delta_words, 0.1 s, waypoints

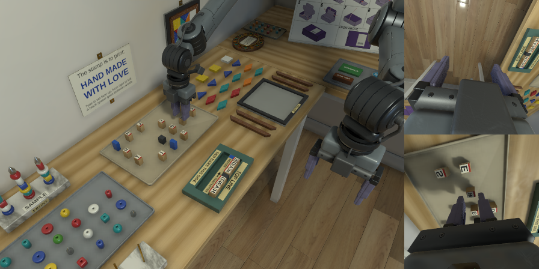R -74 667 758, 0 100 0, 81 0 -58, 30. L 266 509 361, 0 100 0, -80 0 60, 94. Base. Camera 725, 0 71 70, 100 1 0

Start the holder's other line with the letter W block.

R down 19 ccw 1 L left 1 B499500500
